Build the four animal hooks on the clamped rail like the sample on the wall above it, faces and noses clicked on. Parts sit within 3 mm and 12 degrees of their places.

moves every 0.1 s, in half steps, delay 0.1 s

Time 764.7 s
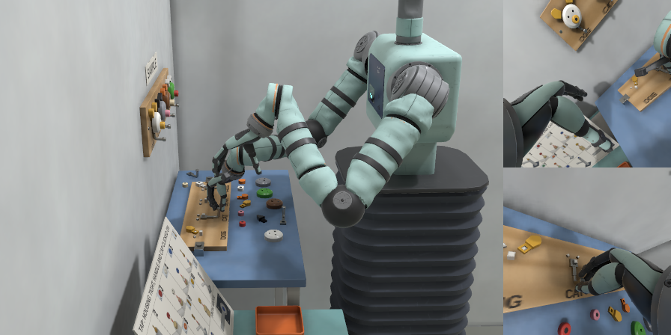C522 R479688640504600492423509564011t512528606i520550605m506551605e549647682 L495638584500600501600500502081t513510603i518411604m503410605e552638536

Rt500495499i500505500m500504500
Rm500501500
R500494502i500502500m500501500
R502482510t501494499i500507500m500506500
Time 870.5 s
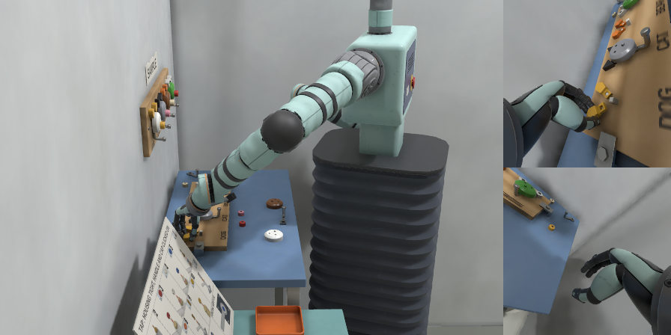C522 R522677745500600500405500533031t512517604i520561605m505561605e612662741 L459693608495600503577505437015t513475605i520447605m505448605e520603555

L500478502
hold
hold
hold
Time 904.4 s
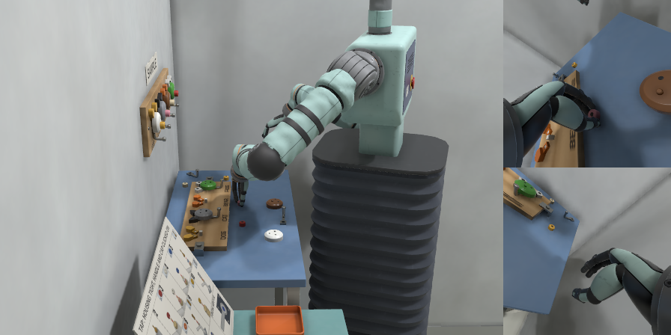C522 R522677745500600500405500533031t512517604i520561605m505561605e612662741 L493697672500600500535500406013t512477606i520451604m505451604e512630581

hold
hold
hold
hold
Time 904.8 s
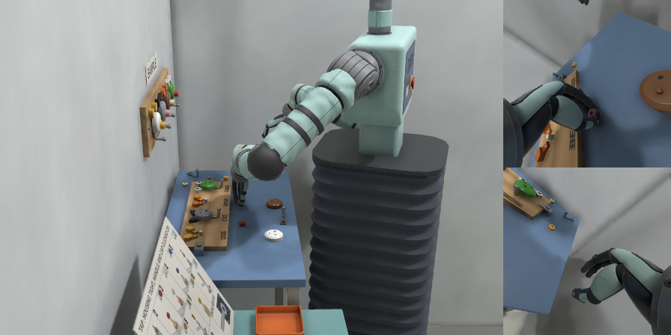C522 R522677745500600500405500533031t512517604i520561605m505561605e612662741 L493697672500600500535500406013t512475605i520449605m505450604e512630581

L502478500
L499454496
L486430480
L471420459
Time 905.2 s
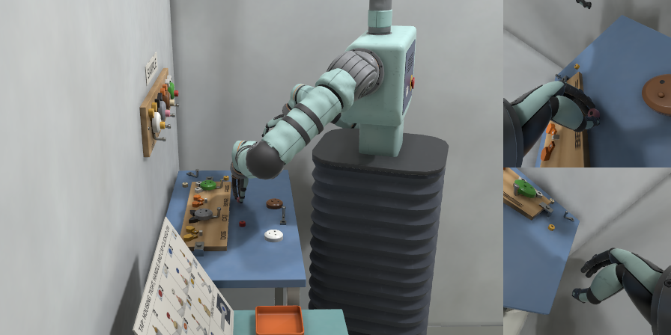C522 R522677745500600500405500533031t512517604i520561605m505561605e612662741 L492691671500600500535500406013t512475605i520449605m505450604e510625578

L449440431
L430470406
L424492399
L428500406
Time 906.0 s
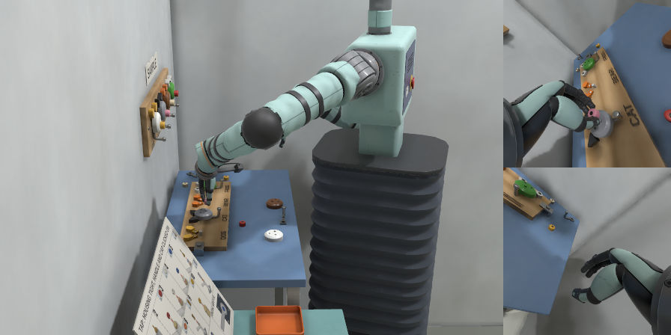C522 R522677745500600500405500533031t512517604i520561605m505561605e612662741 L470683642500600501535501407013t512475605i520449605m505450604e510604565

hold
L504498501
L504500501
L504508501
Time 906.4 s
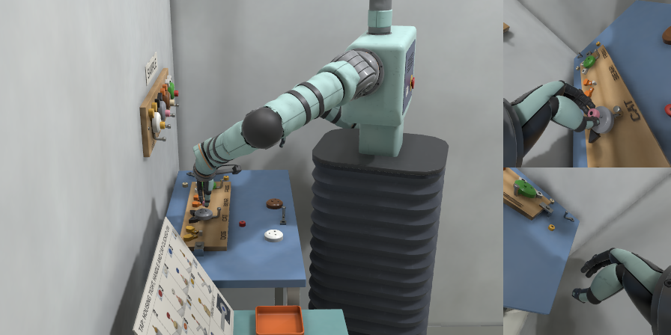C522 R522677745500600500405500533031t512517604i520561605m505561605e612662741 L469683641500600500536500407013t512475605i520449605m505450604e510604565

L502516500
L502516500
L502510502
L502504502
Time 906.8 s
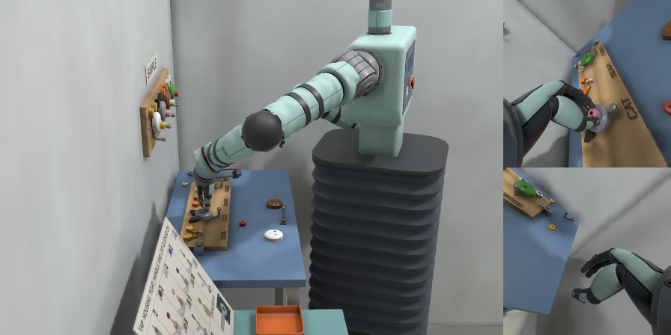C522 R522677745500600500405500533031t512517604i520561605m505561605e612662741 L469687641500600500535500407013t512475605i520449605m505450604e510606565

Lt500498499
L502502500t501497499
Lt501496499
Lt502494499
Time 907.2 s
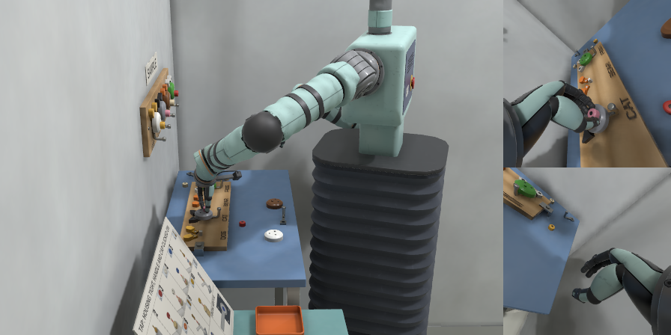C522 R522677745500600500405500533031t512517604i520561605m505561605e612662741 L469688641500600500535500406013t512475605i520449604m505450604e510607566

Lt502492498
Lt501494499i500499500m500499501
L504498499t502483494i499506498m500505498
L504500499t503473488i498512495m499511495
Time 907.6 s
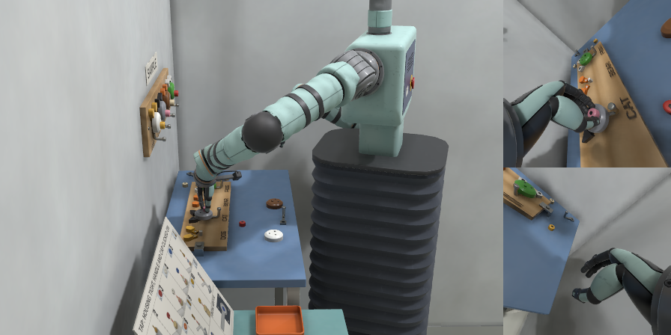C522 R522677745500600500405500533031t512517604i520561605m505561605e612662741 L469688641500600500535500407013t513474604i520448605m505449604e510607566

Lt503470486i498515494m499514493
L502502500t503472487
L502506500
L502512500
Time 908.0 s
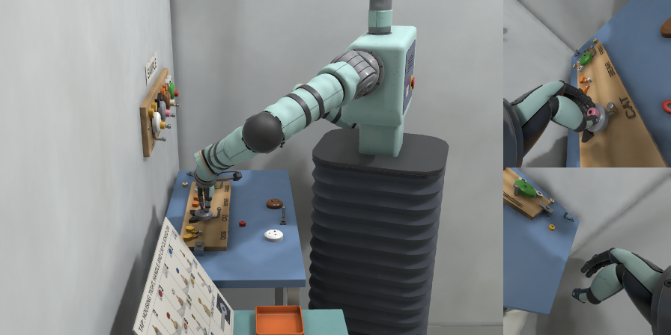C522 R522677745500600500405500533031t512517604i520561605m505561605e612662741 L469688641500600500536501407010t512472604i520449604m505449604e510607566

L504516499t505472487
L504518499t505471486i497513495m499513494
L504520499
L504522497
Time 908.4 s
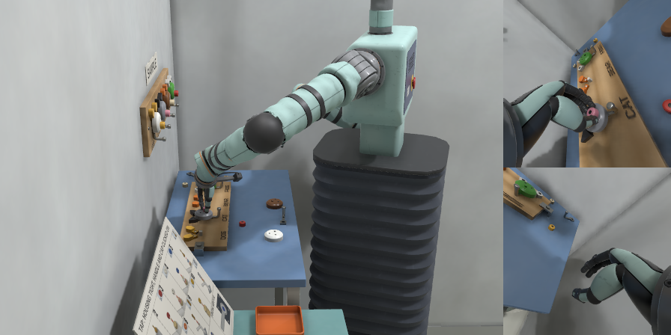C522 R522677745500600500405500533031t512517604i520561605m505561605e612662741 L469688641499600501536501407010t511472604i520449604m506449604e510607566

hold
L502520500
L502512500
L504504499
L504502499
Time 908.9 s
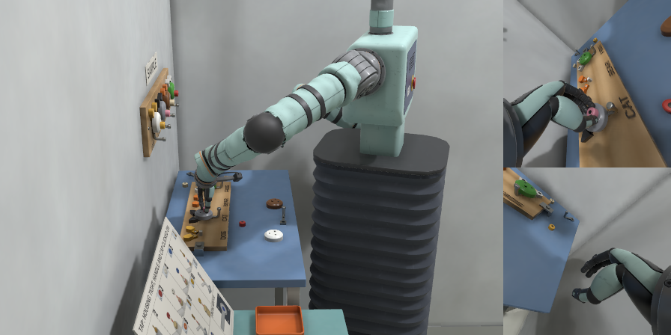C522 R522677745500600500405500533031t512517604i520561605m505561605e612662741 L469688641499600500536501407010t511471604i520449604m506448604e510607566

hold
hold
L504496499
L502490500
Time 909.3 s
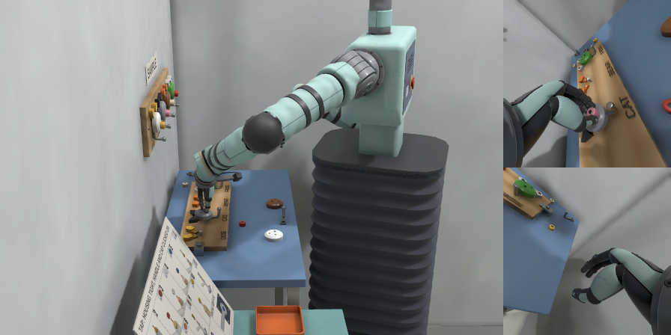C522 R522677745500600500405500533031t512517604i520561605m505561605e612662741 L469688641499600500536501407010t511471604i520448605m506448604e510607566

L502490500
hold
hold
L504492501500498500500t503478491i498511496m499511495
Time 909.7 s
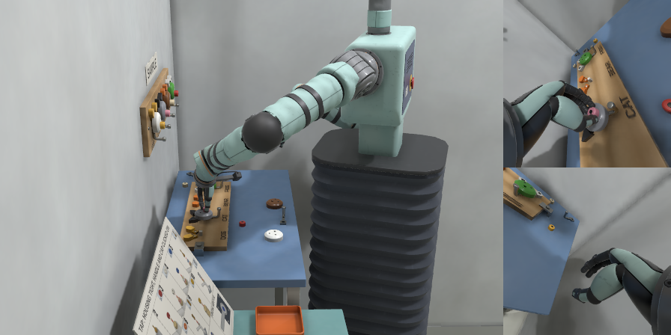C522 R522677745500600500405500533031t512517604i520561605m505561605e612662741 L469688640500600500536500407010t512471604i520448605m506448605e510607565

L504494501t501492498i499504499m500504499
Lt500501500i500499500m500499500
L502496502500502500500t500501500i500499500
L502496502t500501500i500498500m500498500
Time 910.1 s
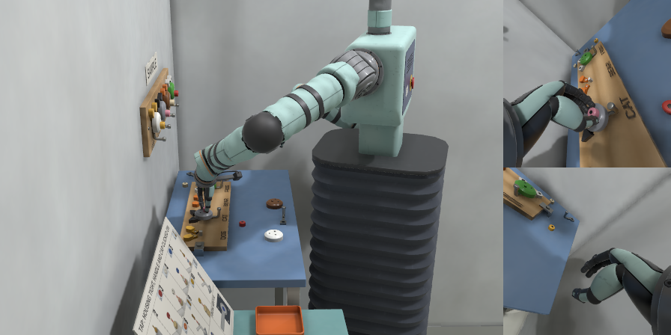C522 R522677745500600500405500533031t512517604i520561605m505561605e612662741 L469688640500600501536501407014t511473604i520446605m506447605e511607565

L504492501t500502500i500498500m500498500
L512478500500494500500t501506500i500494500m500494500
L526466497498484500500t501510500i500492500m500490500
L556470493498466498500i500494500m500492500e543506461
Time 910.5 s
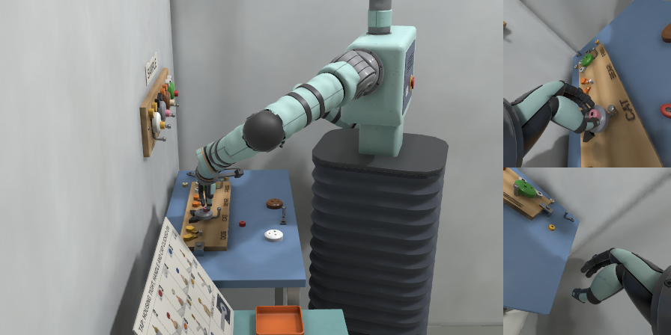C522 R522677745500600500405500533031t512517604i520561605m505561605e612662741 L471685640500600500539500408022t512477604i521442605m506442605e511605564

L582480490500448498500m500497500e568534452
L593496485500438502500e582558459
L597518486500434502500e588580472
L571532490500450502500e571574490
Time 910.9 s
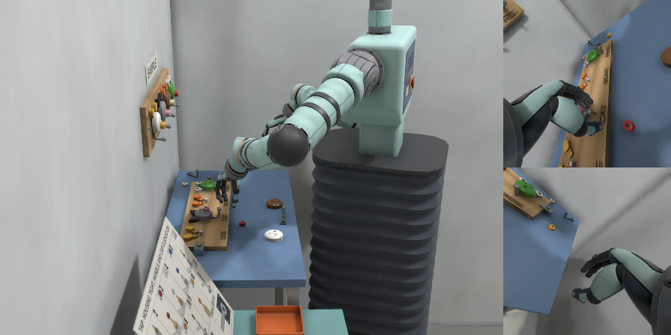C522 R522677745500600500405500533031t512517604i520561605m505561605e612662741 L488683638501600500571499430034t512484604i521438605m506437605e524611556

L536540495500474502500e543554501
L514530499
L504512501
hold
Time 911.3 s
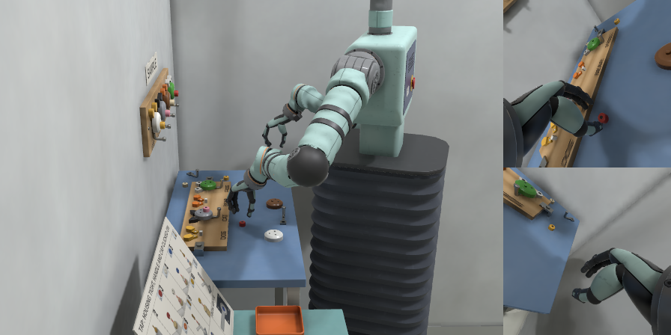C522 R522677745500600500405500533031t512517604i520561605m505561605e612662741 L496690636500600501583500444034t512484604i521438605m506437605e534623555

hold
L502516502t500499500i499501500m500501500
L502532502t500493500i499507500m500507500
L502530502t500488500i500512500m500512500
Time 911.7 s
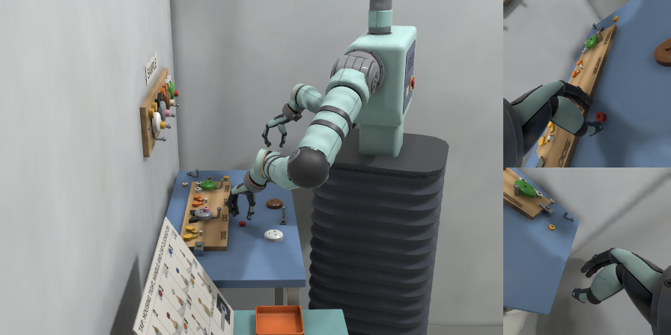C522 R522677745500600500405500533031t512517604i520561605m505561605e612662741 L496693637500600500583500444033t512483604i520438605m506438605e535624555

L502522500t500491500i500509500m500509500
L502512502t501496499i500502499m500502499
Lt500502500i500501500m500501500
L502500500t501496499i500503499m500503499
